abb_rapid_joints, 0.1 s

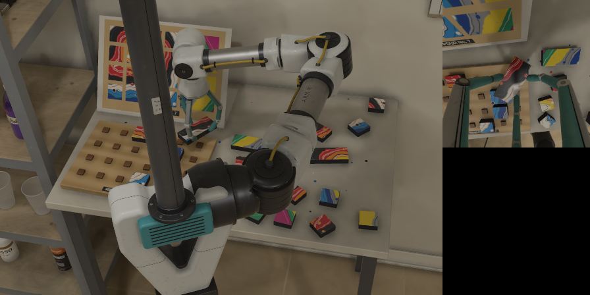R joints 102 45 -103 114 93 -82 -135, 550 -164 85, 0 0 -100, -91 -41 0, 57, tips 0 -39 199, 28 17 199, -28 17 199. Torso joints 339. Base. Camera -806 60 1356, 70 -15 -70, -26 -96 -6
MoveAbsJ [102.4,44.6,-103.4,114.3,93.4,-81.6,-135.2], vmax, fine, tool0;
g_MoveTo 57.5;
Set_thumb [0.0,-39.2,199.5];
Set_index [28.3,17.1,199.1];
Set_middle [-28.3,17.4,199.0];
Set_torso [338.7];
Set_base [0.0,0.0,0.0];

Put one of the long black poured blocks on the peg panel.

MoveAbsJ [100.8,37.7,-101.4,114.2,93.3,-81.4,-151.3], vmax, fine, tool0;
g_MoveTo 42.5;
Set_thumb [0.0,-30.2,198.0];
Set_index [28.8,10.8,198.6];
Set_middle [-29.1,11.6,198.7];
